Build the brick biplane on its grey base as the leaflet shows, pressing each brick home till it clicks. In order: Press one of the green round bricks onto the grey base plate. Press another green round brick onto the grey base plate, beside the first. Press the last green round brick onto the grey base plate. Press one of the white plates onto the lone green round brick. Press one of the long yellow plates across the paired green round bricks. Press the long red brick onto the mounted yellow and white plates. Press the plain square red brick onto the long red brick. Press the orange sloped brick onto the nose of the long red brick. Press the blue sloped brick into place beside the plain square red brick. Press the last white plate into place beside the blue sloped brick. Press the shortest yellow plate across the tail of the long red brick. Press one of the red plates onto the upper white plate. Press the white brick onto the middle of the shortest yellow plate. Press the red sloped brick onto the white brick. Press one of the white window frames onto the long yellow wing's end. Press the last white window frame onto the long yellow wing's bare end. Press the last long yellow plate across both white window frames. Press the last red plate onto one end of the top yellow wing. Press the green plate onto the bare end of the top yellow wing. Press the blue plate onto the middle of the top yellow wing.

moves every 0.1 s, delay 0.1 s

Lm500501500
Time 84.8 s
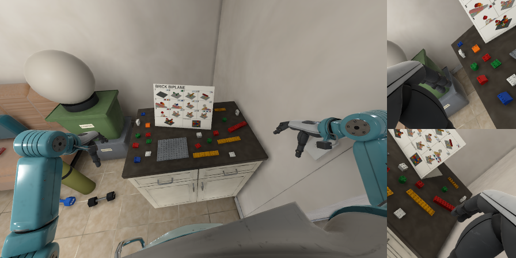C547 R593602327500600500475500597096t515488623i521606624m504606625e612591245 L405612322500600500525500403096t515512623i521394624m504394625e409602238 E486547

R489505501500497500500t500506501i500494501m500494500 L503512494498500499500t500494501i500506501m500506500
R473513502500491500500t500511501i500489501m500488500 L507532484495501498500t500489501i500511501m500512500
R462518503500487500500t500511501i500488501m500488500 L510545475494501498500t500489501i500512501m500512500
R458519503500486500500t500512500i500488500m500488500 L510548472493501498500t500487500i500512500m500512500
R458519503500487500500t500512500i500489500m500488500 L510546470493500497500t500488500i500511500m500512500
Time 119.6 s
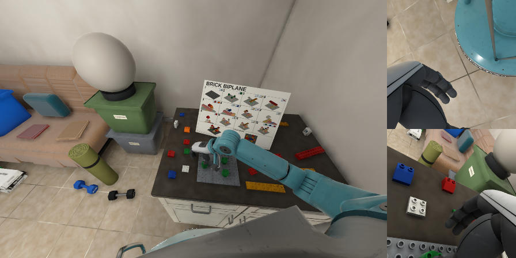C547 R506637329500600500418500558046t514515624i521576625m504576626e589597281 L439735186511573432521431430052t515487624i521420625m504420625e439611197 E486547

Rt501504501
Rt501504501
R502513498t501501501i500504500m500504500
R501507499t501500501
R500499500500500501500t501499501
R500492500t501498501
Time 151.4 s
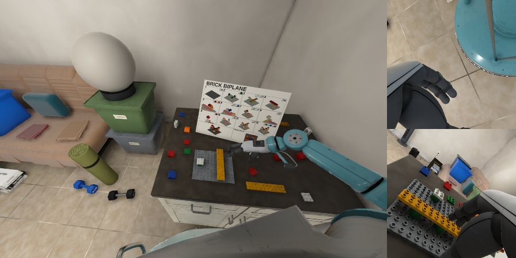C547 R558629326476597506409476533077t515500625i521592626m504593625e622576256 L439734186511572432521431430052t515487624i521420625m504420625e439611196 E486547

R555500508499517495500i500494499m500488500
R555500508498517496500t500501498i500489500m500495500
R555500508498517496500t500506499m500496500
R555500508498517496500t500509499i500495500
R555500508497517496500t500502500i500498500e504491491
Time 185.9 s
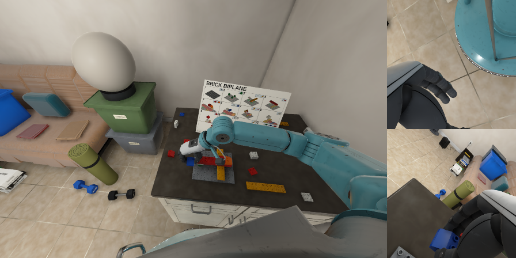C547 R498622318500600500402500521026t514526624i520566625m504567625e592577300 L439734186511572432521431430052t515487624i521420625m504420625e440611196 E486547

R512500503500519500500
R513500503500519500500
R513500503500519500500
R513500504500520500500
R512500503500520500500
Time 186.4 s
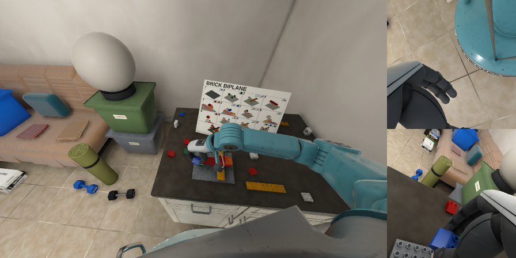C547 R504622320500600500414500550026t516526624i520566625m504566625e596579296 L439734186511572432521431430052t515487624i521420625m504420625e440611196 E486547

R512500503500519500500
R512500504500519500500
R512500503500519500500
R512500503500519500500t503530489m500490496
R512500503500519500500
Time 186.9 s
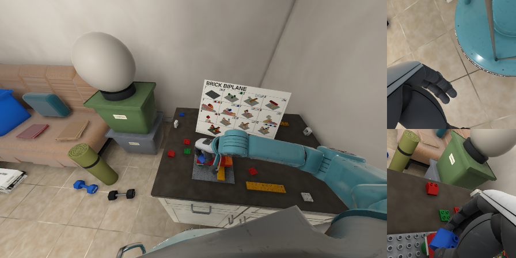C547 R510622322500600500437500578026t516526624i520566625m504566625e598582291 L439734186511572432521431430052t515487624i521420625m504420625e440611196 E486547

R512501503500519499500
R512500504500519499500
R512500503500520500500e496504498
R513501503500520500500
R513502503500519499500
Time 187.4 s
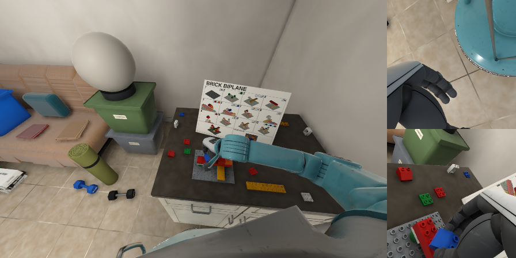C547 R517622324499600500472500596026t516526624i520566625m504566625e596586289 L439734186511572432521431430052t515487624i521420625m504420625e439611196 E486547

R512503503500519499500
R510505503500519500500
R508509503500518500500
R505512502500515500500
R502508500500509500500
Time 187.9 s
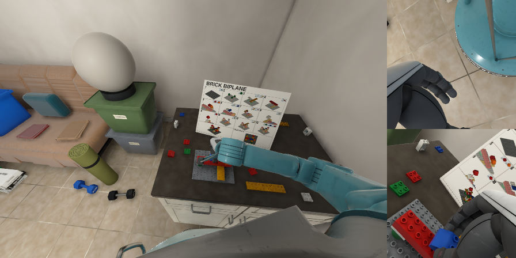C547 R523625325500600500505500600026t516526624i520566625m504566625e592591286 L439734186511572432521431430052t515487624i521420625m504420625e439611196 E486547

hold
R500501500
hold
hold
R502502500500498500500
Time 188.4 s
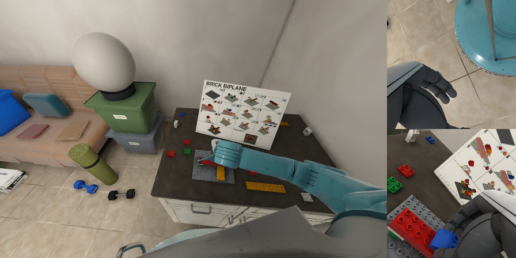C547 R523627325500600500511500599026t516526624i520566625m504566625e592592286 L439734186511572432521431430052t515487624i521420625m504420625e439611196 E486547

R503504500500496500500
hold
R501502500
R500503501
R500504501
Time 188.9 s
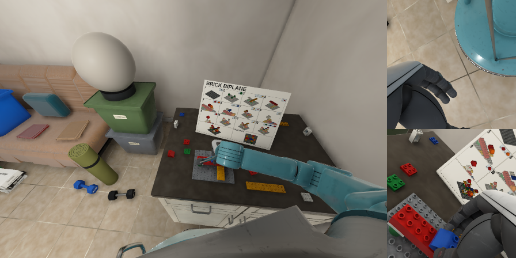C547 R524628325500600500507500600026t516526624i520566625m504566625e594591285 L439734186511572432521431430052t515487624i521420625m504420625e439611196 E486547

hold
hold
R500506500
R500508500
R501510500
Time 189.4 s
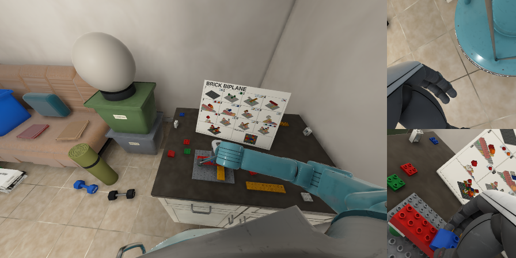C547 R524629326499600500507500600026t516526624i520566625m504566625e594591285 L439735186511572432521431430052t515487624i521420625m504420625e439611197 E486547

R500511500t502531488
R500513500
R500515500t504533488i500478492m500489497
Rt505537485i500475490m500488496
Rt505538484
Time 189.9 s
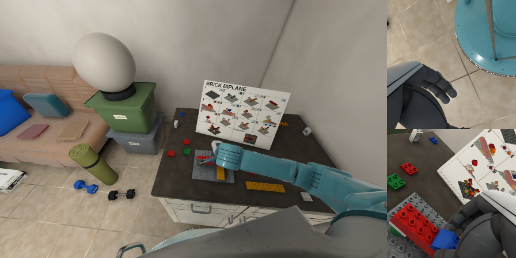C547 R523630326499600501507499600025t515525624i520565625m504565624e594592285 L439735186511573432521431430052t515487624i521420625m504420625e439611197 E486547

hold
hold
R501514500499500499500
hold
R501515499
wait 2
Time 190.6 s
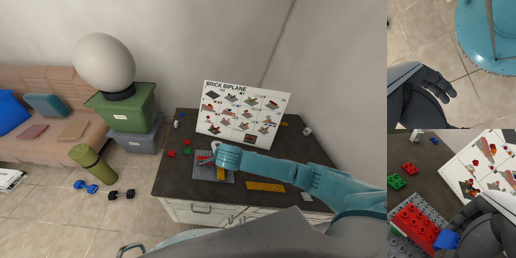C547 R523631326499600502507499600025t514525624i518564624m503565624e593592285 L439735186511573432521431430052t515487624i521420625m504420625e439611197 E486547

R502514499
R501513499t504530490i502482494m501491497
R501507500499500499500t501510498i501494498m500497499
R500502500500500500500t500499500i499500500m500501500
R499501500i499501500
R500500500t500499500i499502500m500502500
R500491500t500499500i500502500m500502500e500496506
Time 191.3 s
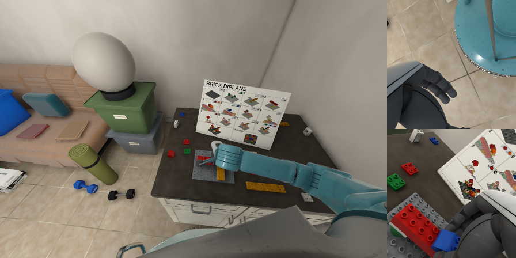C547 R523630326499600501507499600030t514522624i518567625m503566624e593592284 L439734186511572432521431430052t515487624i521420625m504420625e440611196 E486547

R500482500t500495500i500506500m500506500e500494508
R500485500t501490500i501513501m500512501
R500494500i502511501m501512501
Rt501495500i502508500
Ri502503500
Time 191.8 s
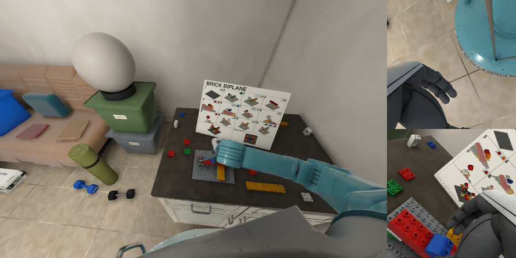C547 R523625326499600501507499600052t515513624i520579625m504579625e593590287 L439734186511572432521431430052t515487624i521420625m504420625e439611196 E486547

R500499500
R499494500t500501500e494508487 L500495500e500495500
R499486500501500500500e487512474 L500487501e501487499
R500481499e483509467 L500480500e501480497
R500481500e480505467 L500479500e501479500
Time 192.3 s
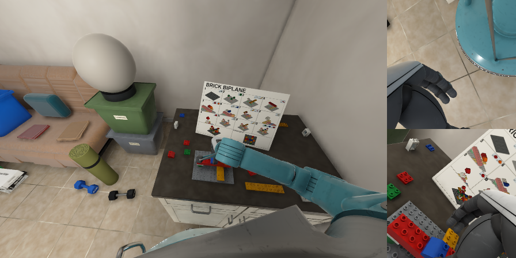C547 R523624327499600502507498600052t515513624i521580625m504580625e589598279 L439734187511573432521432430052t515487624i521420625m504420625e440611196 E486547

R500486500e478507469 L500484499e501484502
R500494500e479511472 Le501493502
Re486510483 L500499500
hold
R500500500
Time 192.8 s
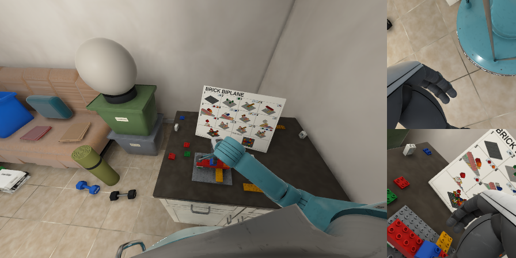C547 R523625327499600502507498600052t515513624i521580625m504580625e581606269 L438735187511572432521431430052t515487624i521420625m504420625e440611197 E486547

hold
hold
B498498506
B495494517
B492490530
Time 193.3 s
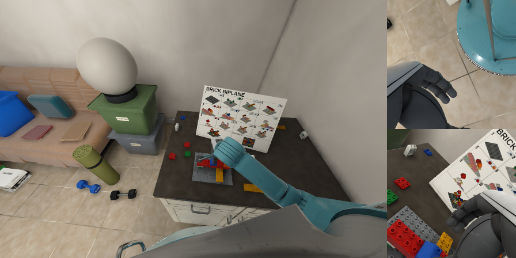C547 R523625327499600502507498600052t515513624i521580625m504580625e581606268 L439735187511572432521431430052t515487624i521420625m504420625e440611197 E486547

B489486541
B486482551
B483479559
B482476567
B481474572
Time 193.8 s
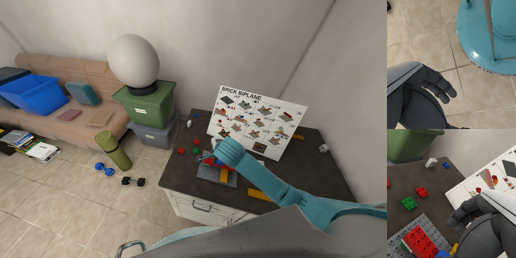C547 R523625327499600502507498600052t515513624i521580625m504580625e581606269 L438735187511572432521431430052t515487624i521420625m504420625e440611197 E486547

B481473575
B480473576
B480474576
B481475573
B483476568
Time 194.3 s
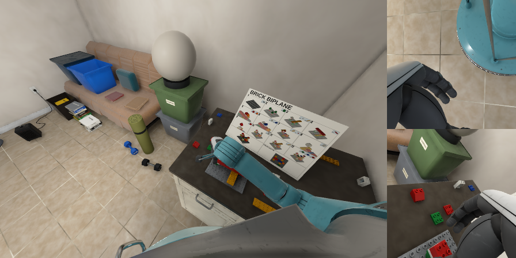C547 R523625327499600502507498600052t515513624i521580625m504580625e581606269 L438735187511572432521431430052t515487624i521420625m504420625e440611197 E486547

B484478561
B486481553
L500500500 B488485544
B491489533
B494493521
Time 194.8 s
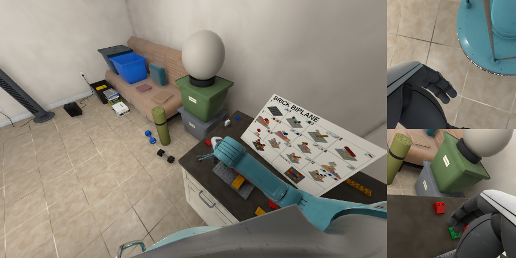C547 R523625327499600502507498600052t515513624i521580625m504580625e580606268 L438734187511572432521431430052t515487624i521420625m504420625e438611198 E486547

hold
hold
hold
hold
hold
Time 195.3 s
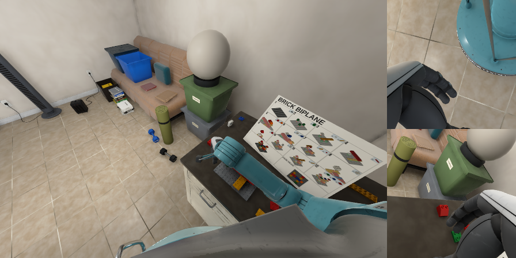C547 R523625327499600502507498600052t515513624i521580625m504580625e581606268 L439734187511572432521431430052t515487624i521420625m504420625e440611197 E486547

E499500
E484502
E457504
E432506
E425507
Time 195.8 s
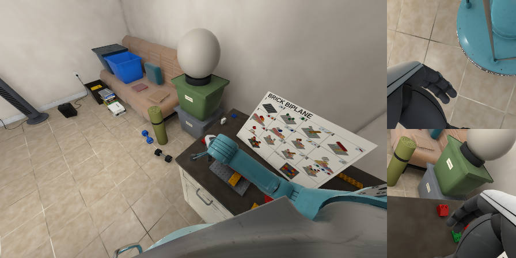C548 R509625330499600502493498600052t515513624i521580625m504580625e574606280 L445734179521572434531431434052t515487624i521420625m504420625e445611189 E478548

E440505
hold
hold
hold
hold
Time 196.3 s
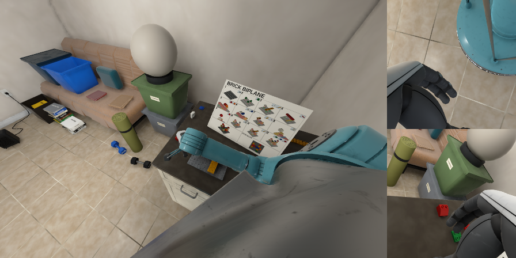C549 R488625330498600502472498596052t515513624i521580625m504580625e562606294 L456734169534572440544431442052t515487624i521420625m504420625e454611179 E466549

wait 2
R503500500
R521502503500498500500
R540504506500495500500
R551504507499494500500
R552504507499494499500
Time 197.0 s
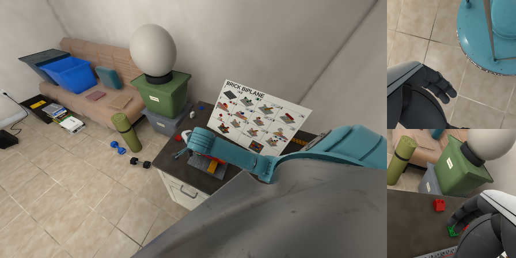C549 R499626331498600502468498595052t515513624i521580625m504580625e579601293 L457734169534572440544431442052t515487624i521420625m504420625e454611179 E466549

R551504507500494499500
R551504507500494499500
R551504507499494499500
R551504507499494500500
R550505507499494500500
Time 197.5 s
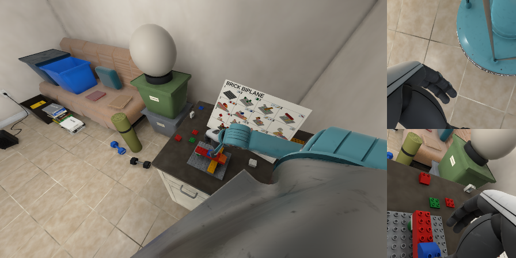C549 R526628335499600500457500590052t515513624i521580625m504580625e609576288 L456734169534572440544431442052t515487624i521420625m504420625e454611179 E466549

R546504506500494499500
R530502504
R512501502
hold
hold
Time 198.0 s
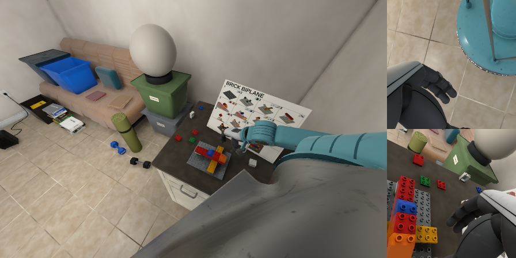C549 R541629337500600500451500587052t515513624i521580625m504580625e617565283 L456734169534572440544431442052t515487624i521420625m504420625e454611179 E466549

R500500499500500500500
Rt500497501i500504501m500496498e501497502
Rt500489501i498512501m500479488
Rt500481500i496518500m501466469
Rt500479498i495519498m502469460
